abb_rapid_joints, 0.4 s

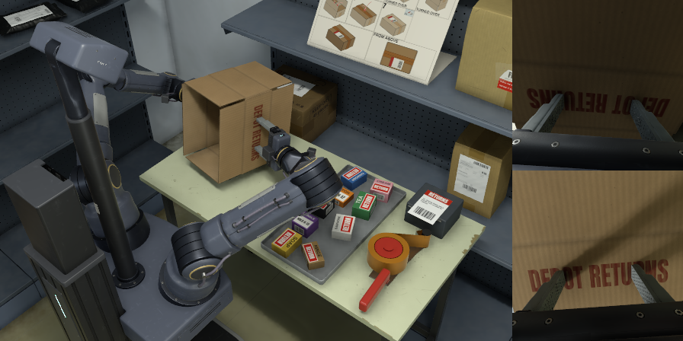R joints 30 45 35 107 72 46 -46, 511 -12 166, 27 96 -3, -15 1 -99, 90. L joints 39 50 26 75 45 87 -23, 536 200 167, 3 -100 -1, -15 1 -99, 90. Torso joints 361. Base. Camera -490 -941 1218, 54 52 -66, 66 -75 -5
T_ROB_R: MoveAbsJ [30.3,45.3,35.5,106.6,72.2,45.6,-46.3], vmax, fine, tool0;
T_ROB_R: g_MoveTo 89.9;
T_ROB_L: MoveAbsJ [39.1,49.5,25.8,74.6,45.4,87.0,-22.6], vmax, fine, tool0;
T_ROB_L: g_MoveTo 90.3;
Set_torso [360.7];
Set_base [0.0,0.0,0.0];

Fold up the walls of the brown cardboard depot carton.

T_ROB_R: MoveAbsJ [25.2,34.4,29.2,104.9,65.7,51.2,-0.9], vmax, fine, tool0;
T_ROB_R: g_MoveTo 90.0;
T_ROB_L: MoveAbsJ [34.4,37.9,20.6,83.7,49.0,82.7,9.5], vmax, fine, tool0;
Set_base [-0.1,0.1,0.0];
